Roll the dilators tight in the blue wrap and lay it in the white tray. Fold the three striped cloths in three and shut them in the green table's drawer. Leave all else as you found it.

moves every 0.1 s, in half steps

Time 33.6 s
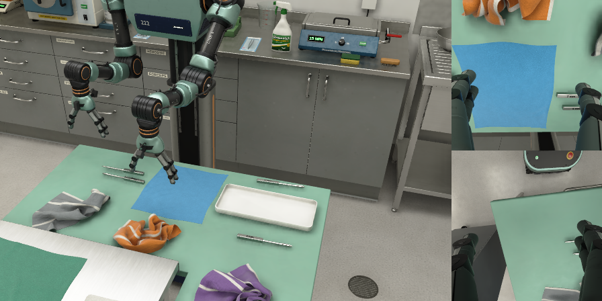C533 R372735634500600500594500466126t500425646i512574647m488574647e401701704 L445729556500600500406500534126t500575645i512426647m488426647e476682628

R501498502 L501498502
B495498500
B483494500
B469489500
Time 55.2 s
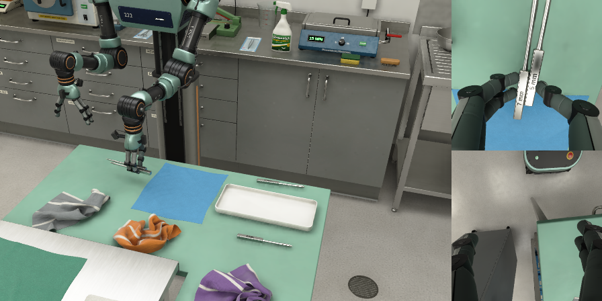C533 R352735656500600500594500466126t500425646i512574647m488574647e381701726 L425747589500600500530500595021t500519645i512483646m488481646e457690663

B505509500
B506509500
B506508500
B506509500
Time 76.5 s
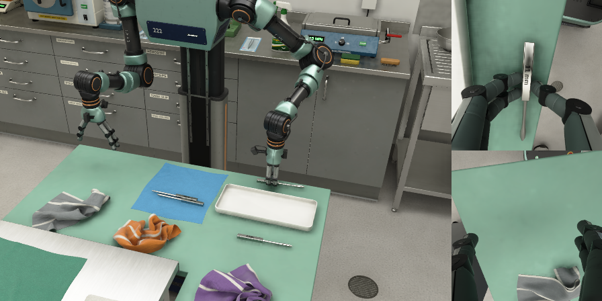C533 R386735612500600500594500466126t500425646i512574647m488574647e415701682 L545758587500600500521500598009t500512646i512487646m488486646e583669650

Lt500478489i500518493m500515494
Lm500515494
hold
hold
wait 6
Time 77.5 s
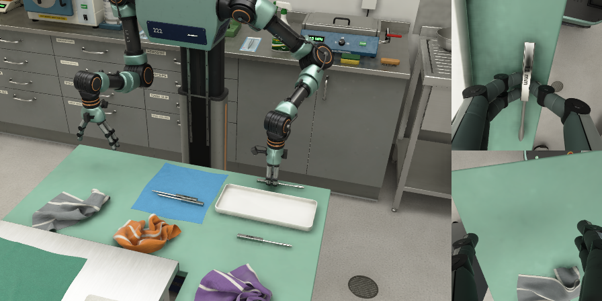C533 R386735612500600500594500466126t500425646i512574647m488574647e415701682 L545758587500600500521500598007t500511645i512487647m488486646e583669651

L501492502
L500484500
L499472498
L497462497
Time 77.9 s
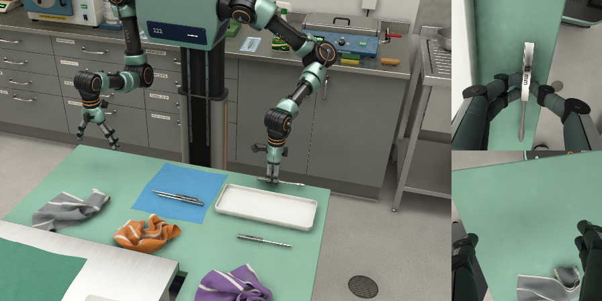C533 R386735612500600500594500466126t500425646i512574647m488574647e415701682 L545755587500600500520500598007t500511645i512487647m488486646e585666649

L494460490
L492466480
L488472459
L483478442
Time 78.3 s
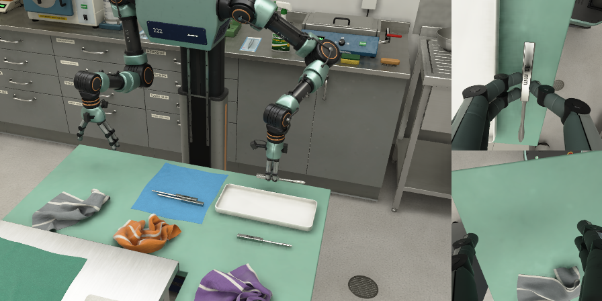C533 R386735612500600500594500466126t500425646i512574647m488574647e415701682 L544748581500600500520500598007t500511645i512487647m488486646e586663644

L479482426
L478486416
L474490413
L474492413
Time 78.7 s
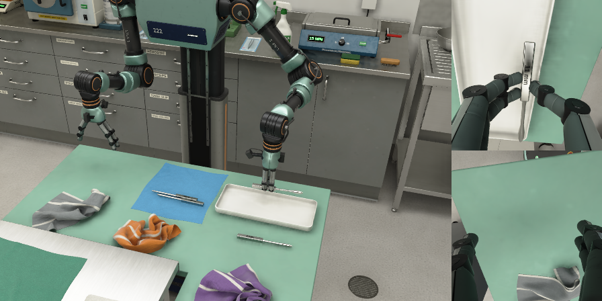C533 R386735612500600500594500466126t500425646i512574647m488574647e415701682 L539746562499600500520500598007t500511645i512487647m488486646e572679636

L476494417
L477496421
L476500419
L478502418
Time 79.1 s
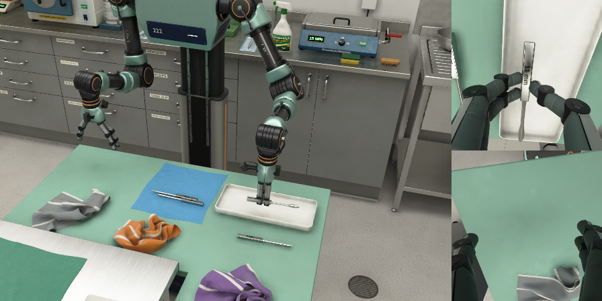C533 R386735612500600500594500466126t500425646i512574647m488574647e415701682 L534746546499600500521500598007t500511645i512487647m488486646e555687623

L479506420497498499500t500480490m500516493
L481508424
L483510436
L487512451
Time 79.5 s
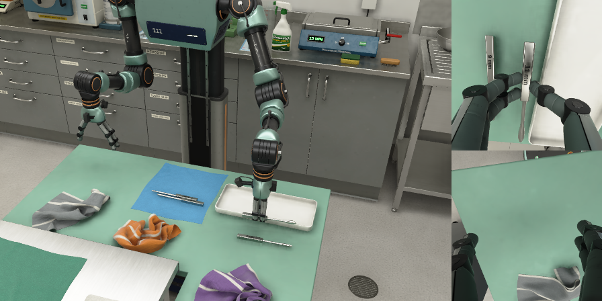C533 R386735612500600500594500466126t500425646i512574647m488574647e415701682 L530749528500600500520500598007t500511645i512487647m488486646e541685609

L492516469
L495518483
L497516493
L499512496
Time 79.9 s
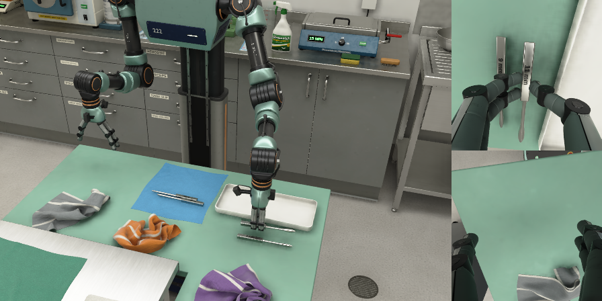C533 R386735612500600500594500466126t500425646i512574647m488574647e415701682 L529752524500600500520500598007t500511645i512487647m488486646e536683604

L498506501
L499500503
hold
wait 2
L499498503
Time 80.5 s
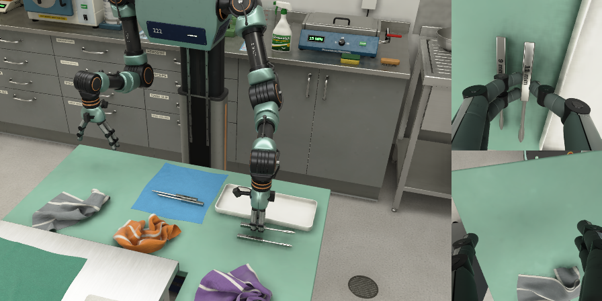C533 R386735612500600500594500466126t500425646i512574647m488574647e415701682 L529754524500600499520501598007t500511645i512487647m488486646e535683603

L499500503
L499504503
L499506503
L499508503502498499500
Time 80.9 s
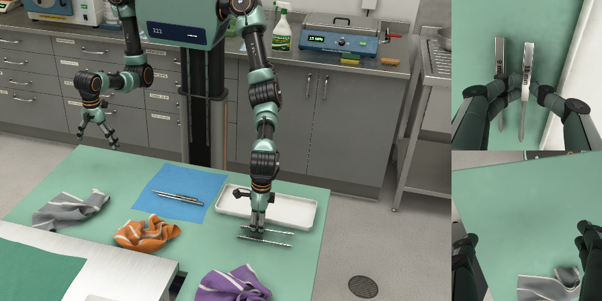C533 R386735612500600500594500466126t500425646i512574647m488574647e415701682 L529755524500600500520500598007t500511645i512487647m488486646e535683603

L501508502
L499506503
L500506504
L500504504
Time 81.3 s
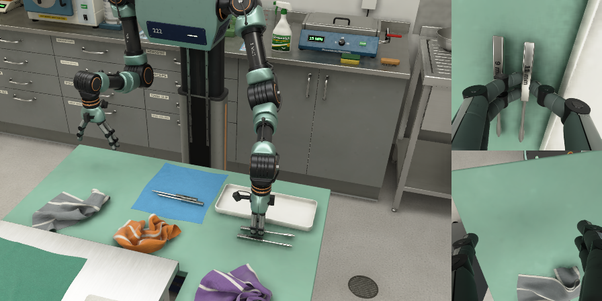C533 R386735612500600500594500466126t500425646i512574647m488574647e415701682 L529757524500600500519500598007t500511645i512487647m488486646e534683602

L499502503
hold
L499498503
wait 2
Lt500490496i500509497m500508497
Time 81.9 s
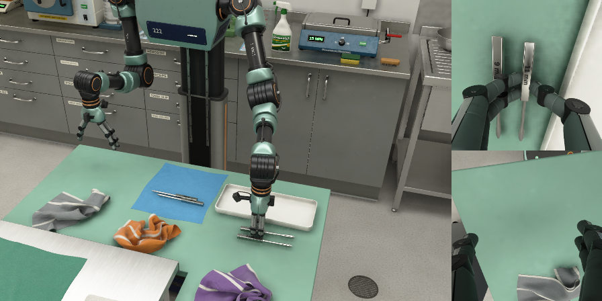C533 R386735612500600500594500466126t500425646i512574647m488574647e415701682 L529758524500600500519500598007t500511645i512487647m488486646e533682602

Lt500501500i500501500m500501500
Lt500501500i500499500m500498500
Lt500502500i500497500m500497500
Lt500503500i500496500m500496500
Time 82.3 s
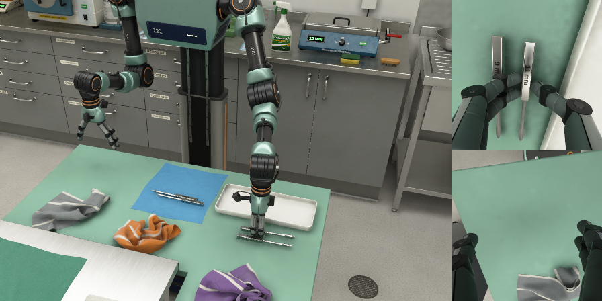C533 R386735612500600500594500466126t500425646i512574647m488574647e415701682 L529758524500600500519500598012t500514646i512485647m488484646e533682602

Li500496500
Lt500503500m500499500
Lm500501500
Li500498500
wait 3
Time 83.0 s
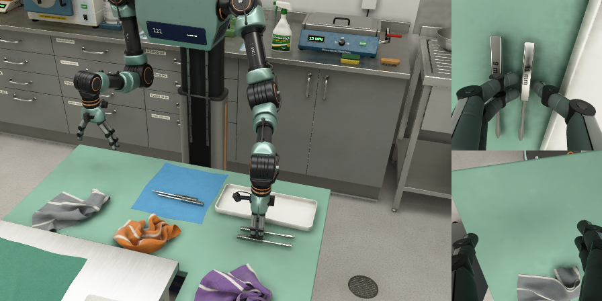C533 R386735612500600500594500466126t500425646i512574647m488574647e415701682 L529758524500600500519500598018t500517646i512481647m488483646e533682602

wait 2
L499496503t500500499
L499492503
L499486503t500501500i500501500
L501482502t500502500
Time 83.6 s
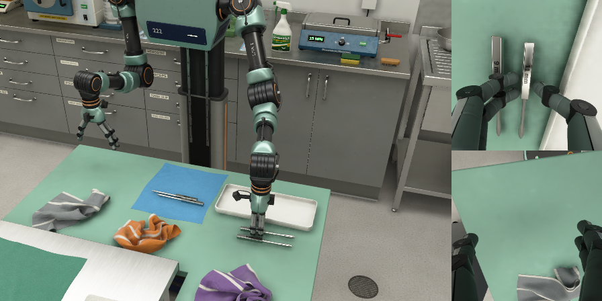C533 R386735612500600500594500466126t500425646i512574647m488574647e415701682 L529757524500600500519500598018t500517645i512481647m488483646e534683602

L501480502
L499482503m500499500
L499486503
L499488503
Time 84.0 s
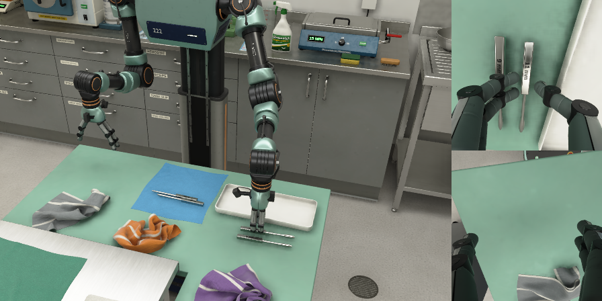C533 R386735612500600500594500466126t500425646i512574647m488574647e415701682 L529754524500600500519500598019t500519645i512482647m488483646e535683603

hold
hold
hold
L500496500t500509500i500491500m500491500
Lt500517500i500483500m500483500
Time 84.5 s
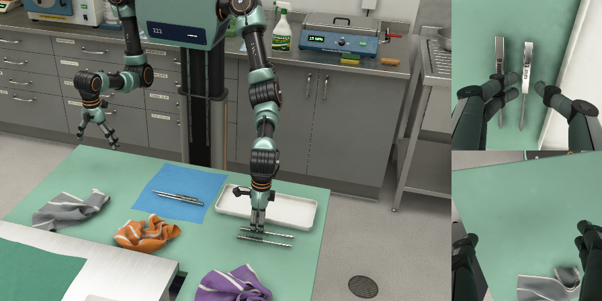C533 R386735612500600500594500466126t500425646i512574647m488574647e415701682 L529753524500600500519500598022t500520645i512481647m488481646e535683603

L499496496t500520500i500480500m500480500
L498498494
L498498494
L498498494
